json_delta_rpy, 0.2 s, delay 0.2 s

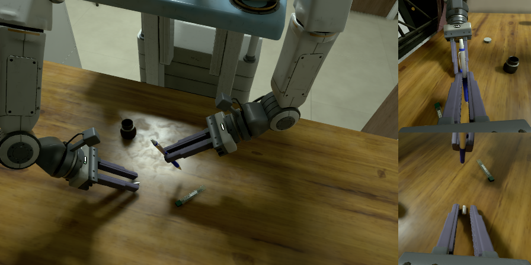R 738 12 768, -30 68 -67, 91 41 0, 20. L 691 86 841, 36 -81 -45, -91 -41 0, 9. Camera 1060 186 1386, -63 -8 -77, -22 97 9

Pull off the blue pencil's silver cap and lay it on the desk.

{"right": {"position": {"x": -5.5, "y": 5.4, "z": 37.0}, "rotation": {"roll": -4.2, "pitch": -1.7, "yaw": 0.0}}, "left": {"grip": 0.00}}
